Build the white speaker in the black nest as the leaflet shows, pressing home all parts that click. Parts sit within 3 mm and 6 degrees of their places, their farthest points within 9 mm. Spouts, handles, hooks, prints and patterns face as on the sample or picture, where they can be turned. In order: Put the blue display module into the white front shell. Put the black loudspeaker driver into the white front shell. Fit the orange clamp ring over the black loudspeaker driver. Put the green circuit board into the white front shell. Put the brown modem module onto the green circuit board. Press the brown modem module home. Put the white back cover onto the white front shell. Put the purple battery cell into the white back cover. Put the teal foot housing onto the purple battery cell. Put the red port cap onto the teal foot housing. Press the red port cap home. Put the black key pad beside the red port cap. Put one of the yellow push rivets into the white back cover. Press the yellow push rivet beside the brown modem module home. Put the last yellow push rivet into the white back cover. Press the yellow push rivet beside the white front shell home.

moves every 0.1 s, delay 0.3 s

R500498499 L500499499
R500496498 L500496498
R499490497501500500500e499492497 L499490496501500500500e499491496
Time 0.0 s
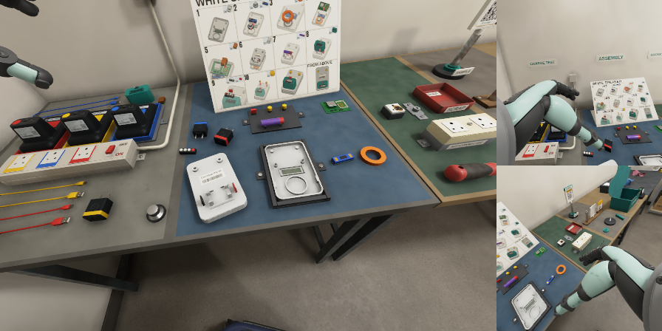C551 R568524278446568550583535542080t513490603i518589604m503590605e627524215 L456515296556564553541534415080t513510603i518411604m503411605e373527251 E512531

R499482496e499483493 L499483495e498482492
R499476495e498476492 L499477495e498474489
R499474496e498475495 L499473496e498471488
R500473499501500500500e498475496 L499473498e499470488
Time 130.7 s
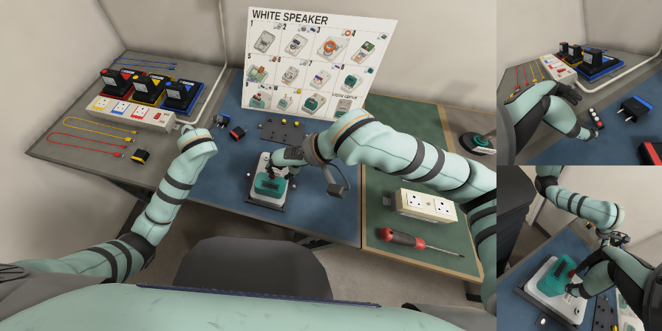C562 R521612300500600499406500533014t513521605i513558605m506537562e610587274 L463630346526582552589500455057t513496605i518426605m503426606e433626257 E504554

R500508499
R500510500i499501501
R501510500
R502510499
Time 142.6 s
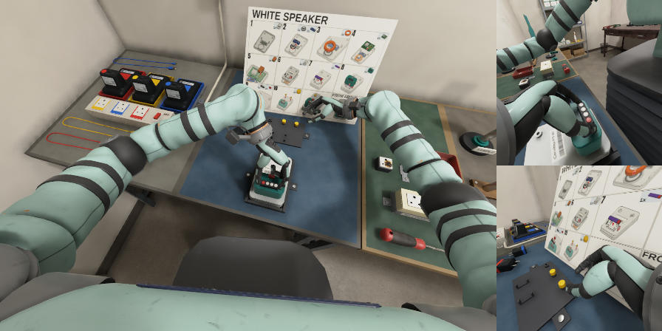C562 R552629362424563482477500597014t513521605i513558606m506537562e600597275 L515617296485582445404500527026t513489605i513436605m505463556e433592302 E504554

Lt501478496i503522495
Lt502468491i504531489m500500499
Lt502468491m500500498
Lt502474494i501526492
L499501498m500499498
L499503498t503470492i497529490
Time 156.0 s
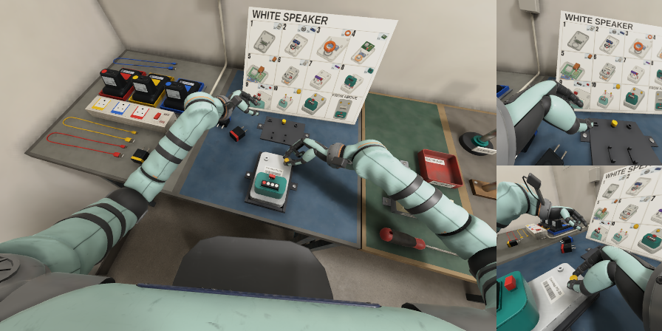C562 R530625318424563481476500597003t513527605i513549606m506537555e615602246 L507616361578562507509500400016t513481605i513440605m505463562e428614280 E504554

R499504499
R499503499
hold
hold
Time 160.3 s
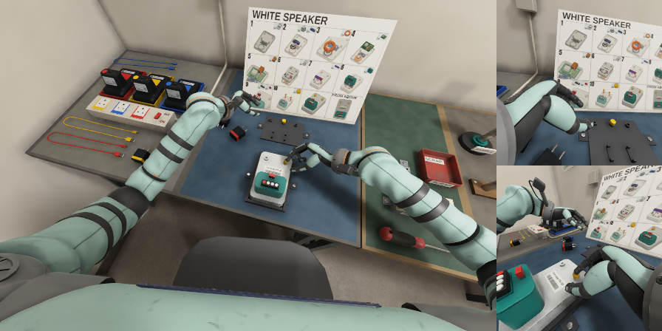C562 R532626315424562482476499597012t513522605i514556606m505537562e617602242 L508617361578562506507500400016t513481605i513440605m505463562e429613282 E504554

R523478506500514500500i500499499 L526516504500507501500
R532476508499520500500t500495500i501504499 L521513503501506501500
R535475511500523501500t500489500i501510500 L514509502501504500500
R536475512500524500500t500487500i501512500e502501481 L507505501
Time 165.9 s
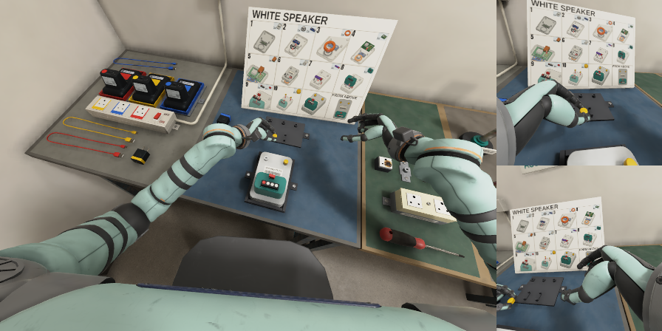C562 R566603327431562538549500587032t513508605i513570605m505537562e620599229 L519623336578563497496500400001t513470605i513448606m506463555e429619273 E504554

L494509486
L498507494499500500500
hold
hold
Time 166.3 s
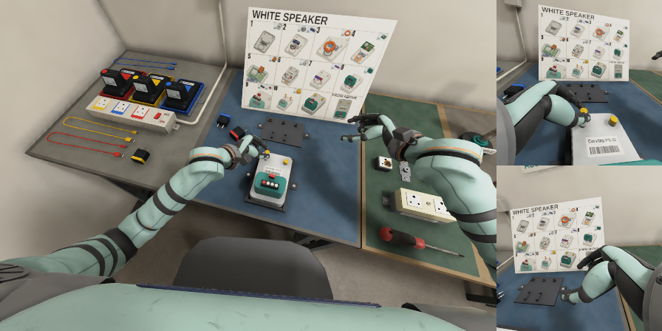C562 R566603327431562538549500587032t513508605i513570605m505537562e621600229 L514624323578563498497501400001t513470605i513448606m506463555e423623259 E504554

hold
hold
L499501499
L499503499501500500500
L499504499
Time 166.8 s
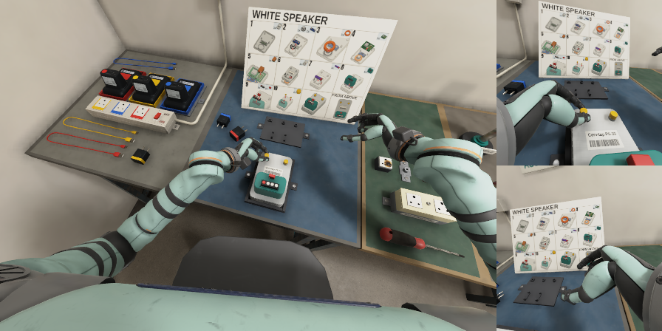C562 R566603327431562538549500587032t513508605i513570605m505537562e620600229 L514626322577563498497500400001t513470605i513448606m506463555e423624257 E504554

L500503499
L500501499
L499500499
hold
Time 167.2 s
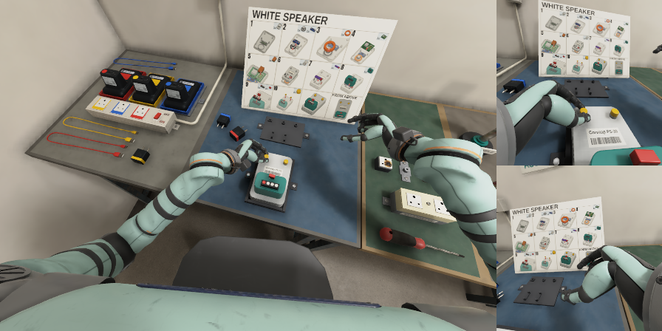C562 R566603327431562538549500587032t513508605i513570605m505537562e620600229 L513627322577563498497501400001t513470605i513448606m506463555e422624257 E504554

hold
Lt501495498i501506498
Lt500498499i500502499
Lt500501500i500499500
Li500499500
Lt500502500i500498500
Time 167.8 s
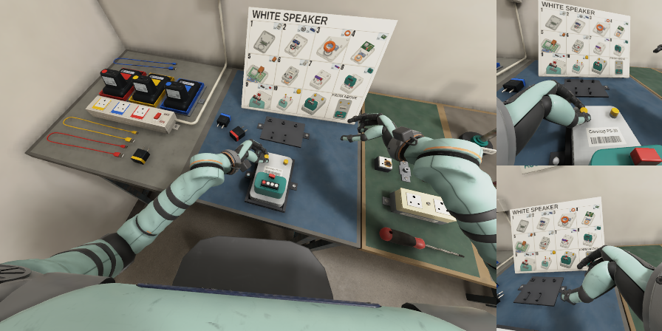C562 R566603327431562538549500587032t513508605i513570605m505537562e620600229 L513628322578563498497501400001t513470605i513448605m506463555e422624256 E504554

Lt500502500i500498500
Lt500506500i500495500m500500501
Lt500507500m500499503
Lt500505500i500499500m500500505
Lm500500505
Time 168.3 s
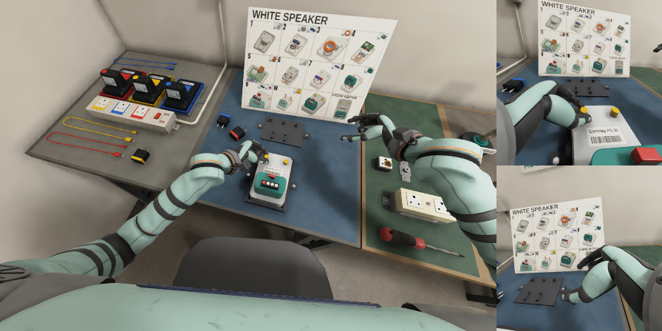C562 R566603327431562538549500587032t513508605i513570605m505537562e620600229 L513628322577563498497501400005t513472605i513445605m505463554e422624256 E504554

Lm500500504
L499494499
L499490499m500500502
L500489499e499498506
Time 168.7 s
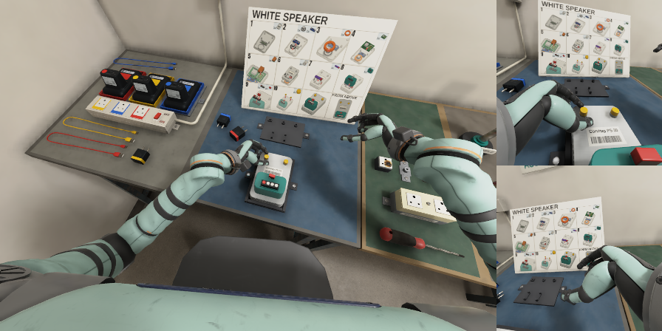C562 R566603327431562538549500587032t513508605i513570605m505537562e620600229 L513628322577563498497501400012t513478605i513442605m506463559e422624256 E504554

L500490498
L498493494
L497496490
L498499490
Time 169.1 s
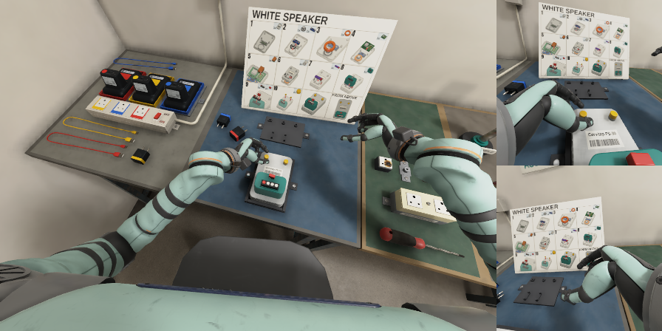C562 R566603327431562538549500587032t513508605i513570605m505537562e620600229 L514625322577563499498501400012t513478605i513443605m506463562e422623258 E504554

L499500493
L499502496
L499503498
L499505499
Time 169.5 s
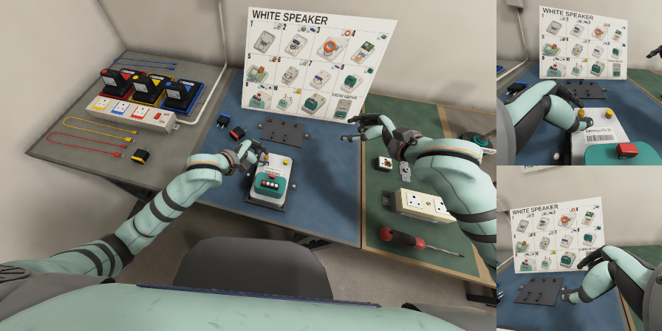C562 R566603327431562538549500587032t513508605i513570605m505537562e620600229 L513624319577563499498501400012t513478605i513443605m506463562e422624256 E504554

L499506499
L499508499i499500500
L499510500499500500500
L499510500
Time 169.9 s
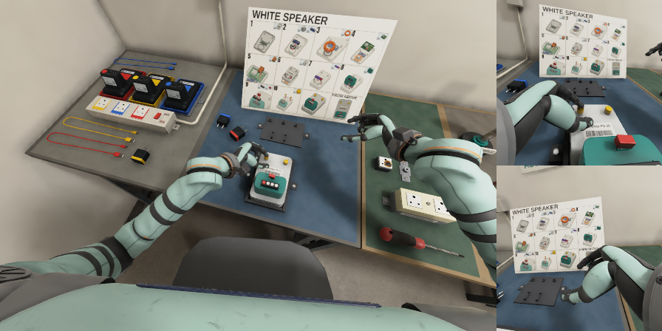C562 R566603327431562538549500587032t513508605i513570605m505537562e620600229 L513625318578563499497501400012t513478605i514443605m506463562e421624254 E504554

Li497500500
hold
Li496500500
hold
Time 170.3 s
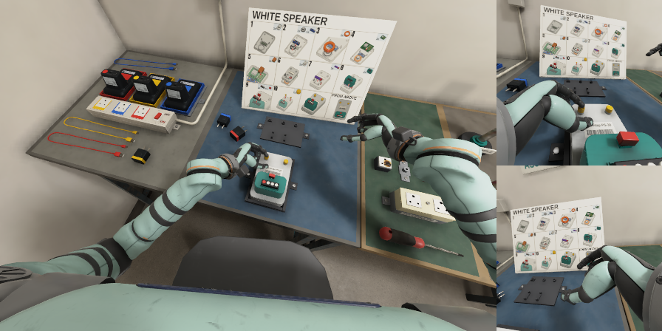C562 R566603328432562538549500587032t513508605i513570605m505537562e621600230 L513626319579562499497502400012t513478605i516444605m506463562e421624254 E504554

Li495500501
hold
L500504499i495500500
L500499499
L498492501i495500499
L494486502498499501500i496500499
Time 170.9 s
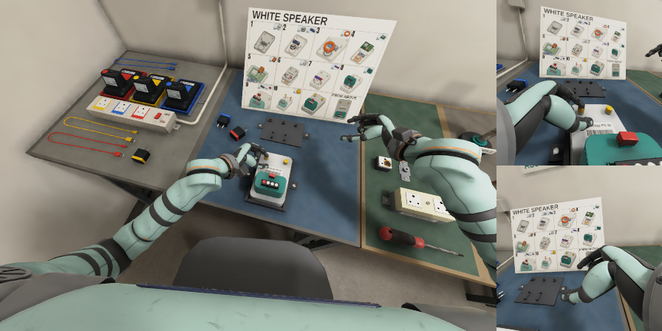C562 R566603328432562538549500587032t513508605i513570605m505537562e621600230 L513626319579562500497503400012t513478605i515444606m506463562e421624254 E504554

L482479504499495500500i499500500
L470475507500491500500t500501500i500499500
L462474510500489500500t499507500i500494500
L458474513500488500500t500512500i501488500e483494501
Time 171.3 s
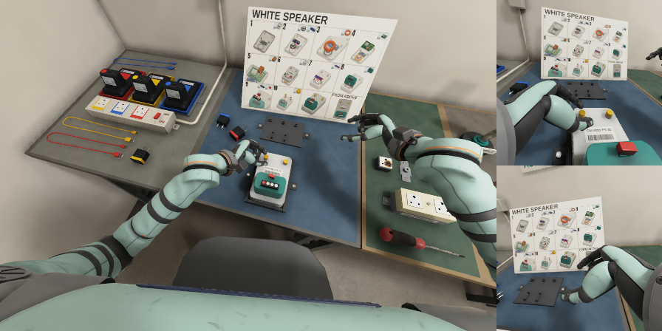C562 R566603327431562538549500587032t513508605i513570605m505537562e620600229 L511621319578563499499500400012t513478605i512443605m506463562e421624255 E504554

L457474514500488499500t500512500i501488500
L457474514500488499500i500492500
L458475513500488500500
L461478512501488500500
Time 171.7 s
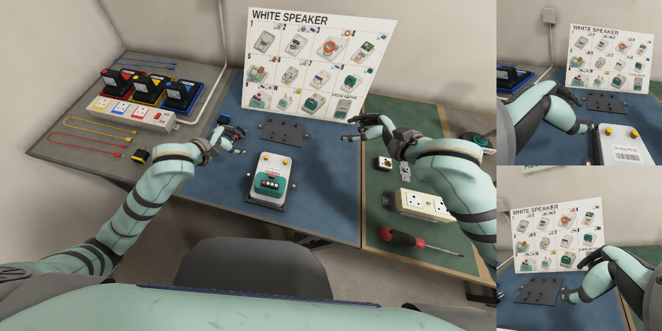C562 R566603327431562538549500587032t513508605i513570605m505537562e621600229 L494610325577563512516500401024t513486605i513435606m506463562e416622255 E504554

L470486509501490500500
L480494506500494500500
L489498503500497500500
hold
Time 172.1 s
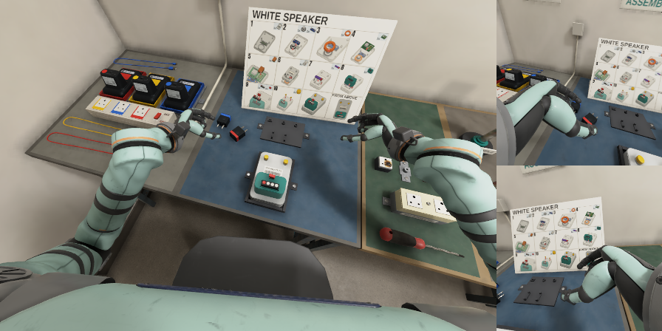C562 R566603327431562538549500587032t513508605i513570605m505537562e621600229 L477601331574562526532500405032t513492605i512430606m506463562e410619256 E504554

hold
hold
hold
hold
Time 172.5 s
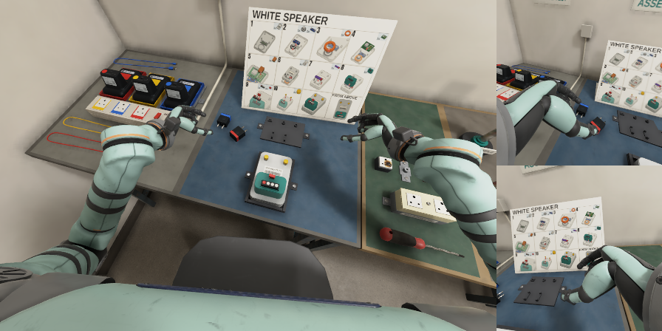C562 R566603327432562538549500587032t513508605i513570605m505537562e621600229 L473600333573562529536500407033t513492605i512430606m506463562e408619255 E504554

hold
hold
hold
hold
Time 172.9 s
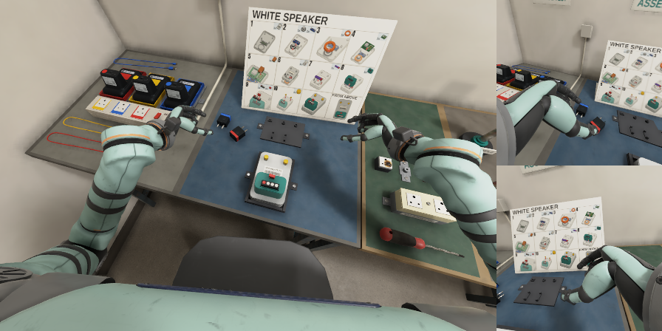C562 R566603327432562538549500587032t513508605i513570605m505537562e621600229 L473600333573562529536500407033t513492605i512430606m506463562e408619255 E504554

hold
hold
hold
hold
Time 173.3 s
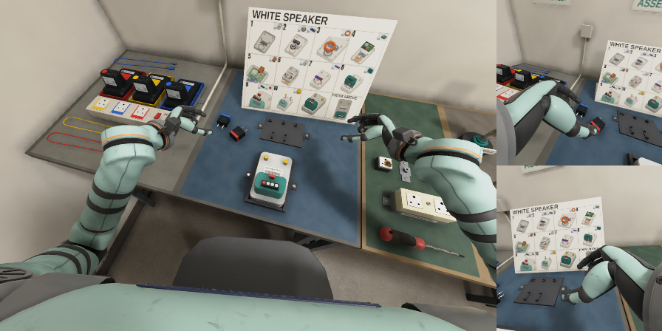C562 R566603327432562538549500587032t513508605i513570605m505537562e621600229 L473600333573562529536500407033t513492605i512430606m506463562e408619255 E504554

done
